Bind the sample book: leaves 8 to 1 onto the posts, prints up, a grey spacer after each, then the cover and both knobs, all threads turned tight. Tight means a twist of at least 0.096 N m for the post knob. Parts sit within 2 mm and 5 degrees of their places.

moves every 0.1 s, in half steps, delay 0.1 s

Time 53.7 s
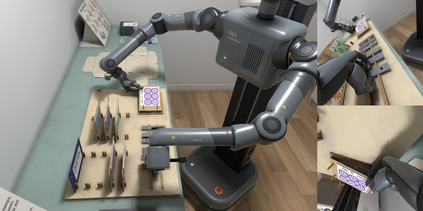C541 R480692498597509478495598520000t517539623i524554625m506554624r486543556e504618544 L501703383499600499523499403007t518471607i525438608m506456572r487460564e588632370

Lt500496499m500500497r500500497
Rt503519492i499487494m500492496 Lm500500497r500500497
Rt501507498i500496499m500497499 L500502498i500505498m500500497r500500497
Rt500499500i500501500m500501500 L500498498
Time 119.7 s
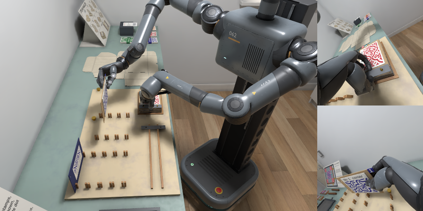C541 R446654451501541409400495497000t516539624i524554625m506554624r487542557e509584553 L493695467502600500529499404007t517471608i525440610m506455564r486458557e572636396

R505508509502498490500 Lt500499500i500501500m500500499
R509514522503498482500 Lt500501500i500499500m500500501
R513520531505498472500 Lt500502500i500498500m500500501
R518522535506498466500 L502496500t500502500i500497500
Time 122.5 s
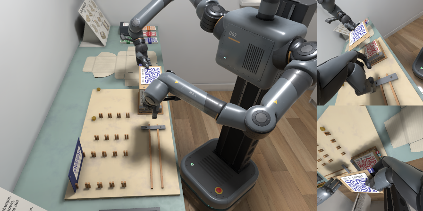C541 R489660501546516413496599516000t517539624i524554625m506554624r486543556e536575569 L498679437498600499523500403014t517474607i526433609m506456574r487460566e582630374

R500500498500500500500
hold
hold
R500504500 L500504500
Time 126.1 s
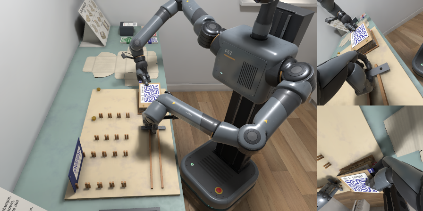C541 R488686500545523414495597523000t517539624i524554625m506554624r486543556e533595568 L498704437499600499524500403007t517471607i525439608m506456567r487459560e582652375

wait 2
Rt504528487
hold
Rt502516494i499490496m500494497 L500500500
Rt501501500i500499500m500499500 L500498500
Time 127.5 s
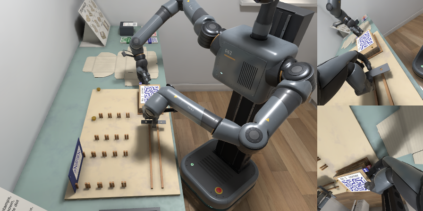C541 R488687509545523414495597523015t517531623i525564625m506562624r487542561e535595569 L498692438498600499524500403007t517471607i525439609m506456566r487458559e581648374

R498482526497498516500r500499505 L495480542
R495462503496496526500r500499504 L493490554500498498500
R486448473494496534500r500499503 L490496559500498498500
R471446441494496534500 L491498557t501495498i500504498m500500499r500499499
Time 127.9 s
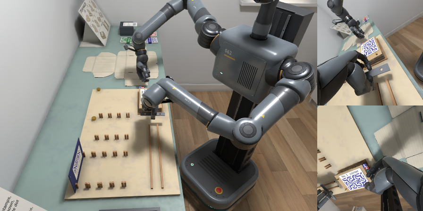C541 R485678508541529414473594519014t517531623i525563625m506562624r487540566e545593572 L496689450501600499525499403007t517471607i525439609m506455565r487458558e576647379

R461450417495496532500e502508502 L491500553
R456454408493496529500 L492502549500498500500
R455456405493496527500 L492502547500498498500
R455462405495498528500 L494500546500498498500
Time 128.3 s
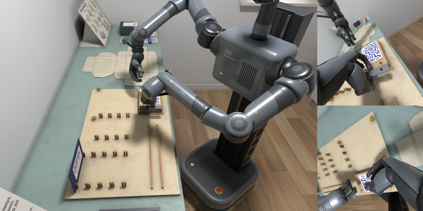C541 R476670491538534414455588515014t517531623i525563625m506562624r487540567e541594571 L495689460501600499526499403007t517471607i525439609m506455564r486457557e571646386

R453472403495498530500 L495502540
R452484401493498531500 L495506528
R450494400493498531500 L497508516
R452500401495498532500 L499506508
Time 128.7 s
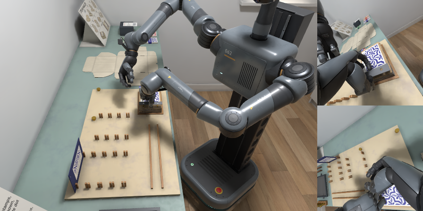C541 R464666466531539414433574509014t517531623i525563625m506562624r487540567e528594565 L494691467502600499526499404007t517471607i525439609m506455564r486457557e569646390

R452500399495498532500 L500504502
R452500399493498531500
R452500401493498531500
R453500403493498529500
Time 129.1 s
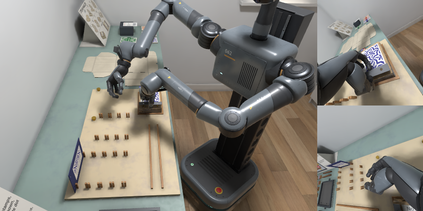C541 R453666444525542413417556504014t517531623i525563625m506562624r487540567e513598555 L494691467502600499526499404007t517471607i525439609m506455564r486457557e569647390

R453502403493498529500
R453502403495498530500
R451502403495498532500
R449502402493498531500
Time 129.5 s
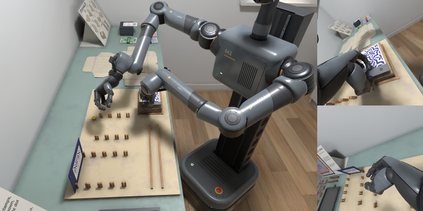C541 R443666422518544412407536499014t517531623i525563625m506562624r487540567e500609542 L494691467501600499526499404007t517471607i525439609m506455564r486457557e569647390

R448502400493498531500e463600431 Le500500500
R448502400493498531500e472608422
R447504404493500531500e482602414
R449504406492500533500e491594405
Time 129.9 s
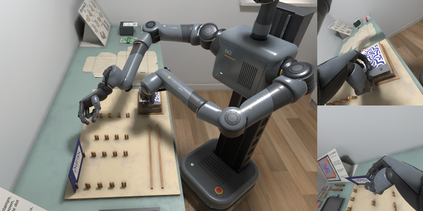C541 R433665403512543410401516495014t517531623i525563625m506562624r487540567e494629525 L494691467501600499526499404007t517471607i525439609m506455564r486457557e569647390

R458504422495500532500
R477506456497500520500
R490506486498502510500
hold
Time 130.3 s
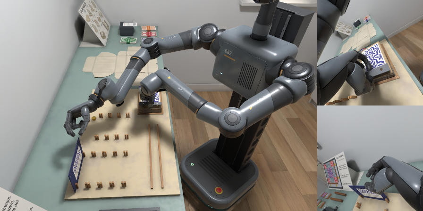C541 R427666391506542409400500494014t517531623i525563625m506562624r487540567e494640513 L494691467502600499526499404007t517471607i525439609m506455564r486457557e569647390

hold
hold
hold
hold
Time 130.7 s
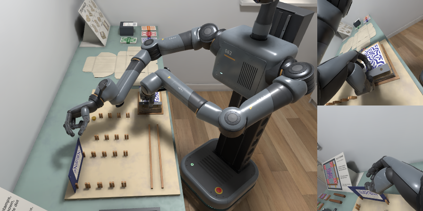C541 R427666392505542409400500494014t517531623i525563625m506562624r487540567e494641513 L494691467502600499526499404007t517471607i525439609m506455564r486457557e569647390

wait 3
R500500498
hold
hold
R502498500
hold
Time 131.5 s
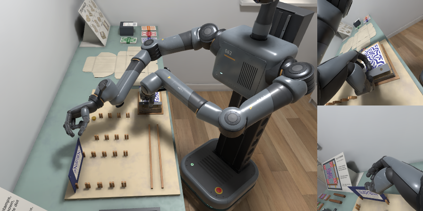C541 R427666392505542409400500494014t517531623i525563625m506562624r487540567e494641513 L494691467502600499526499404007t517471607i525439609m506455564r486457557e569647390

hold
R500500500 L500502500
L500504500
L500506500502500502500
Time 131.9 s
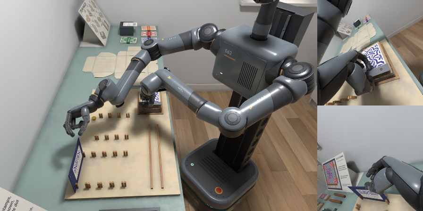C541 R427666392505542409400500494014t517531623i525563625m506562624r487540567e494641513 L494691467502600499526499404007t517471607i525439609m506455564r486457557e569647391

L500508498
L500508498
L500510500
L502510500
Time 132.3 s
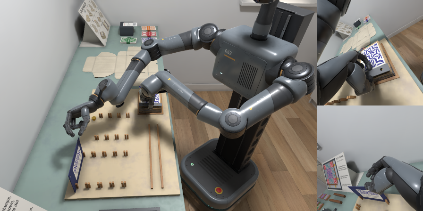C541 R427666392505542409400500494014t517531623i525563625m506562624r487540567e494641513 L494694467501600500526500404007t517471607i525439609m506455564r486457557e570648390

L500508500
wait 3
Lt501497499i500503499
Lt500499500i500501500
Lt500501500i500499500
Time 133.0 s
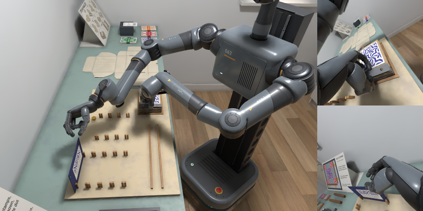C541 R427666392505542409400500494014t517531623i525563625m506562624r487540567e494641513 L494694467501600500526500404007t517471607i525439609m506455564r486457557e570648391

Lt500502500i500498500
Lt500503500i500497500
Lt500503500i500495500m500501503r500501503
Lt500501500m500501507r500502506
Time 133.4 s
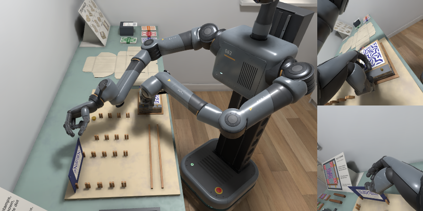C541 R427666392505542409400500494014t517531623i525563625m506562624r487540567e494641513 L494694467501600500526500404011t517473607i525437609m506455564r486457557e570648391

Lm500501507r500502507
Lm500500506r500502506
Lm500500504
Lm500500503r500500502
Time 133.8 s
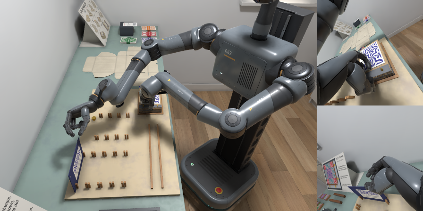C541 R427666392505542409400500494014t517531623i525563625m506562624r487540567e494641513 L494694467501600500526500404012t517474607i526433609m506456573r487460565e570648391

L502498500r500500501
L502490500r500500501
L500480500
L502476490e498484488
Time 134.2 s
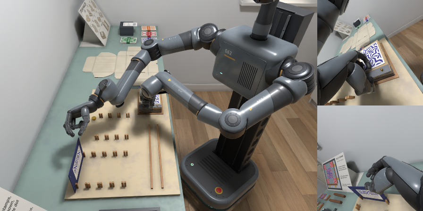C541 R427666392505542409400500494014t517531623i525563625m506562624r487540567e494641513 L494693467501600500526500404012t517474607i526433609m506456574r487460566e570648390

R500500500 L505480468
R500506500500500502500 L507486442
R502522498499502504500 L510494414
R502538500499504506500 L513496399
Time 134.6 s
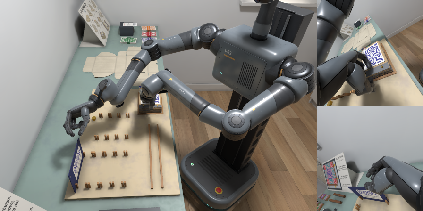C541 R427668392504542409400499495014t517531623i525563625m506562624r487540567e495644513 L495689455500600500527500404012t517474607i526433609m506456574r487460567e573646382

R500554502499504504500 L514498393
R500562500 L514498393
R500564500 L514498393
R500558500t500504500i500495500m500496500 L514498393
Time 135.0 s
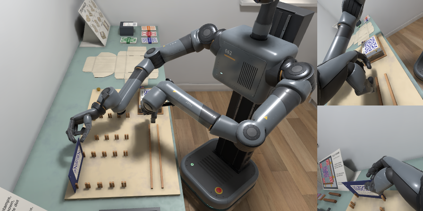C541 R427679392502542409400497496014t517531623i525563625m506562624r487540567e501656509 L497689434500600500527500404012t517474607i526433609m506456574r487460567e582647371

R500540500500502502500m500495500 L514498391
R500520500t500504500i499494500m500495500 L513498395e532484465
R500508500t500504500i499494500m500495500 L512496405500500500500
Rt500504500i499494500m500495500 L509496422
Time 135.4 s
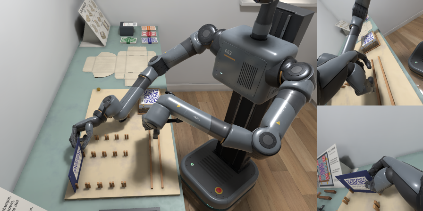C541 R427687392501542409400496497005t517535623i524557625m506557625r487540567e504661507 L500689411501600500527500404012t517474607i526433609m506456574r487460567e590644364

Rt500504500m500495500 L505498456
Rt500501500i500498499m500499500 L503500484
Rt501508497i500495498m500497498r500500499 L501500496
Rt502519492i499490496m500492495r500500497
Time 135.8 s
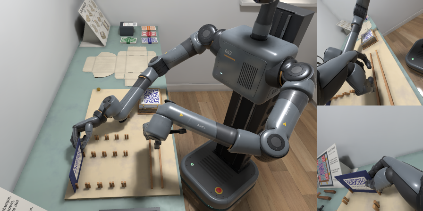C541 R427687392501542409400496497000t517537624i524553625m506553625r487540567e504661507 L501688402501600500527500404012t517474607i526433609m506456574r487460567e591644362

Rt504527487i499485493m500488492
R502496500t504525488m500488493r500500497
R502490500i499485493r500500497
R500476500t504525489r500500497
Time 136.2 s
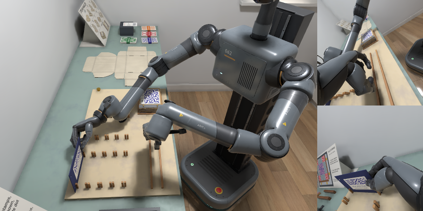C541 R427686392501542409400496497000t516540623i524552624m506552624r487540563e504660507 L501688402501600500527500404012t517474607i526433609m506456574r487460567e591644362

R500452500r500500497e473458518
R502438500
R502442502r500501497
R502458500500498498500
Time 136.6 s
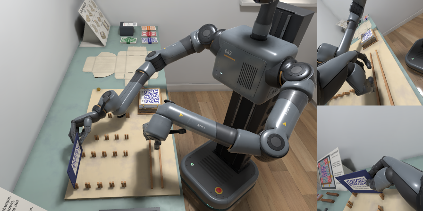C541 R427675392501541409400496498000t516540623i524552624m506552624r487540559e498651511 L501688402501600500527500404012t517474607i526433609m506456574r487460567e591644362

R500478500
R500492500r500501499
hold
hold
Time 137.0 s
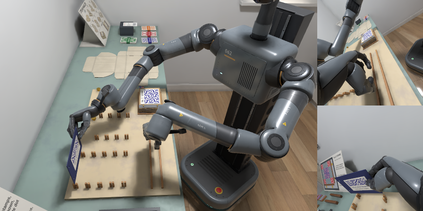C541 R427672392502542409400497497000t516540623i524552624m506552624r487542557e497648512 L501688402501600500527500404012t517474607i526433609m506456574r487460567e591644362

R503492505501500496500r500501499
R508488515502502490500
R523484542503502480500
R541486572505502472500
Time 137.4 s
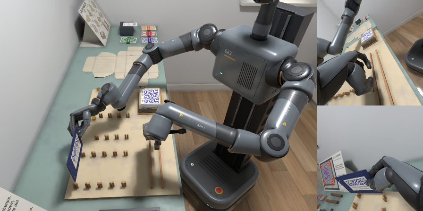C541 R429670396504542409400505498000t516540623i524552624m506552624r486543556e495642518 L501689402501600500527500404012t517474607i526433609m506456574r487460567e591644362

R550492591506504466500
R555498598506504464500e511412591
R555500598508502465500e521406584
R555502598508502465500e530404578
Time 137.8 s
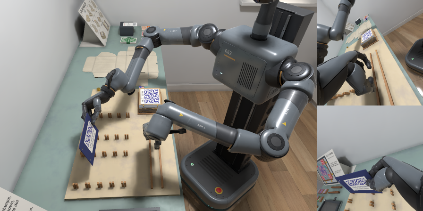C541 R441669417512544411404530502000t516540623i524552624m506552624r486543556e498624538 L501688402501600500527500404012t517474607i526433609m506456574r487460567e591644362

R557502599506502464500
R555500598506502464500
R555500598508502465500
R553498598508502465500
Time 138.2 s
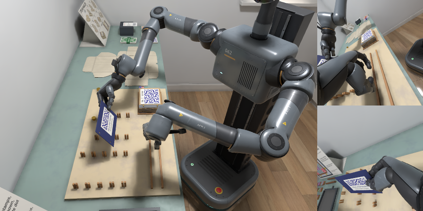C541 R451669436520544412414551506000t516540623i524552624m506552624r486543556e508605552 L501688402501600500527500404012t517474607i526433609m506456574r487460567e591643363

R555500598506502464500
R557502597506502464500
R557504597508502465500
R555504594508500465500
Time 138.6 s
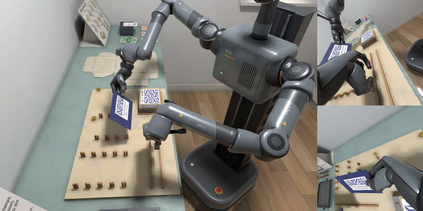C541 R464669457528541413431571511000t516540623i524552624m506552624r486543556e522593561 L501688402501600500527500404012t517474607i526433609m506456574r487460567e591643363

R553508594506500464500e560478528
R553514596506502466500
R553518596506502466500
R553520596506500464500
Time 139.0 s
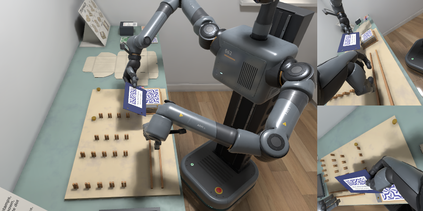C541 R476671478535536414451586516000t516540623i524552624m506552624r486543556e535588566 L501688402501600500527500404012t517474607i526433609m506456574r487460567e591644362

R553522596506500464500
R548524589506502464500
R532524564506502463500
R516522535506502464500
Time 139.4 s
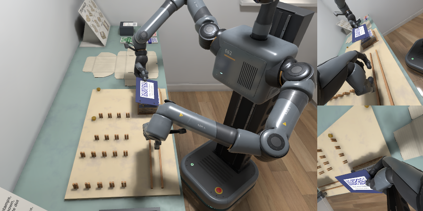C541 R488676498542529414477595521000t516540623i524552624m506552624r486543556e540586567 L501688402501600500527500404012t517474607i526433609m506456574r487460567e591644362

R506518515507500473500
R499512504505500481500
R500504500502500490500
hold
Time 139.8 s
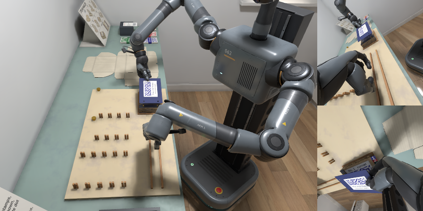C541 R489679501546524414495597524000t516540623i524552624m506552624r486543556e535588566 L501688402501600500527500404012t517474607i526433609m506456574r487460567e591644362

hold
R500500500
hold
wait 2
R500506502504502501500
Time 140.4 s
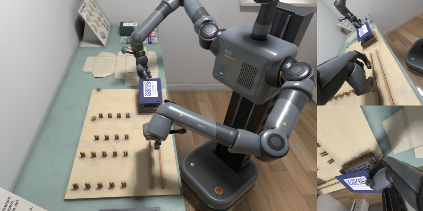C541 R489679501546524414495597524000t516540623i524552624m506552624r486543556e535588566 L501688402501600500527500404012t517474607i526433609m506456574r487460567e591644362

R500514502506502501500m500489494
R500518500504502501500
R500520500
R500516500
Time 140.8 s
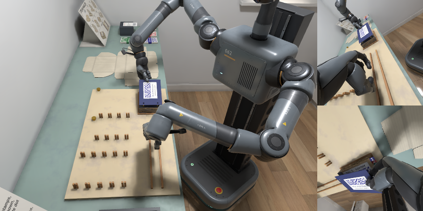C541 R489682501545526415495596527000t516540623i524552624m506552624r486543556e533589566 L501688402501600500527500404012t517474607i526433609m506456574r487460567e591644362

R500512500
R500508500
R500506500
hold
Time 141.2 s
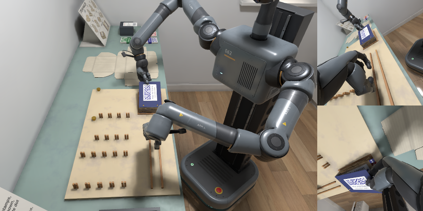C541 R489685501545526415495596527000t516540623i524552624m506552624r486543556e532589565 L501688402501600500527500404012t517474607i526433609m506456574r487460567e591644362

hold
R502500500
hold
hold
hold
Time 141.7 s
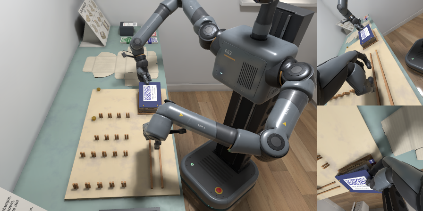C541 R489685501545526415495596527000t516540623i524552625m506553624r486543556e532589565 L501688402501600500527500404012t517474607i526433609m506456574r487460567e591644362

Rt502513495i499492497m500495498
Rt500499500i500499500m500499500
R500498500i500501500m500501500
Rt500499500i500501500m500502500
Rt500499500i500502500
Rt500498500i500503500m500503500
Rt500494500i501511501m500506500r500499504
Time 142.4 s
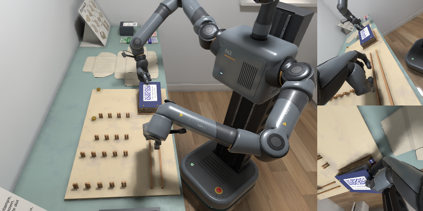C541 R489685501545526415495596527002t516536623i524555625m506555624r486543556e532589565 L501688402501600500527500404012t517474607i526433609m506456574r487460567e591644362

Ri501507499m500506500r500499505
Rt500497500i500504499r500499505
Rm500502500r500499505
Rr500499505
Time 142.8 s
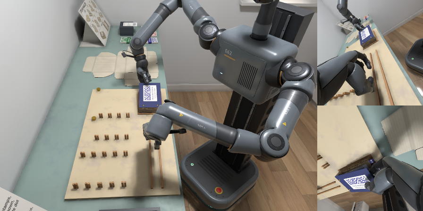C541 R489685501545526415495596527013t516532623i525562624m506561624r487541562e532589565 L501688402501600500527500404012t517474607i526433609m506456574r487460567e591644362

R500498502r500499504
R499496506
R500498514
R500504526
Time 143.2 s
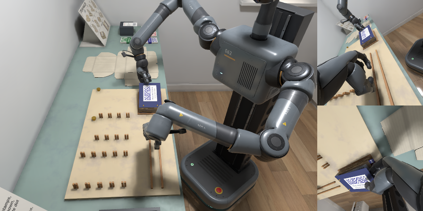C541 R489685503545526415495596527014t516532623i525562624m506562624r487540566e533589566 L501688402501600500527500404012t517474607i526433609m506456574r487460567e591644362

R498508538
R497506540502498502500
R496502538501496504500
R498494526499488508500t501493500i501506500m500507500
